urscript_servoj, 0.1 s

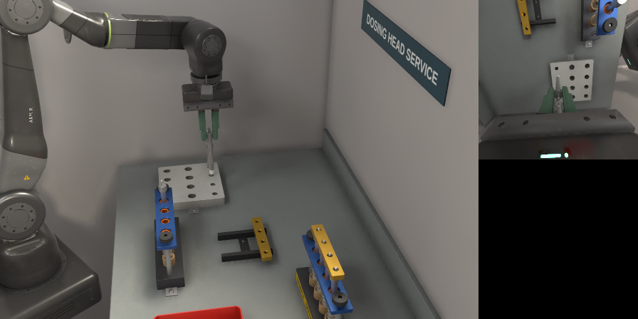R joints 13 20 81 0 79 -69, 480 -167 179, 0 0 -100, -83 56 0, 15. Torso joints 383. Camera -255 -1082 809, 58 64 -51, 73 -68 -2
servoj([0.2340, 0.3561, 1.4148, 0.0000, 1.3705, -1.2085])
rq_move(219)
set_torso([0.383])

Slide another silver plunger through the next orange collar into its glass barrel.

servoj([0.3128, 0.2998, 1.3908, -0.0016, 1.4534, -1.2864])
rq_move(254)
